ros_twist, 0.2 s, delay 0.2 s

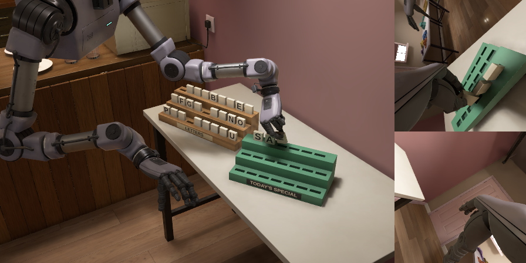R 422 -327 214, 38 -48 -79, 86 -13 49, 96, tips 15 -12 123, 26 105 124, 5 106 125, -16 106 122, -40 102 103. L 623 171 161, 53 5 -85, 24 95 21, 7, tips 15 -35 125, 21 -57 126, 5 -58 126, -12 -43 56, -28 -39 52. Base. Camera 755 -1142 965, -27 81 -52, 96 29 -4

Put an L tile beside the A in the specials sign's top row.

right_twist: {linear: {x: 0.000, y: 0.000, z: 0.000}, angular: {x: 0.00, y: 0.00, z: 0.00}}
right_gripper: {position: 0.096}
right_thumb: {thumb_x: 0.000, thumb_y: 0.000, thumb_z: 0.000}
right_index: {index_x: 0.000, index_y: 0.000, index_z: 0.000}
right_middle: {middle_x: 0.000, middle_y: 0.000, middle_z: 0.000}
right_ring: {ring_x: 0.000, ring_y: 0.000, ring_z: 0.000}
right_little: {little_x: 0.000, little_y: 0.000, little_z: 0.000}
left_twist: {linear: {x: 0.000, y: 0.002, z: -0.010}, angular: {x: -0.02, y: -0.05, z: 0.00}}
left_gripper: {position: 0.000}
left_thumb: {thumb_x: 0.000, thumb_y: 0.000, thumb_z: 0.000}
left_index: {index_x: 0.000, index_y: 0.000, index_z: 0.000}
left_middle: {middle_x: 0.000, middle_y: 0.000, middle_z: 0.000}
left_ring: {ring_x: 0.000, ring_y: 0.000, ring_z: 0.000}
left_little: {little_x: 0.000, little_y: 0.000, little_z: 0.000}
cmd_vel: {linear: {x: 0.000, y: 0.000}, angular: {z: 0.00}}
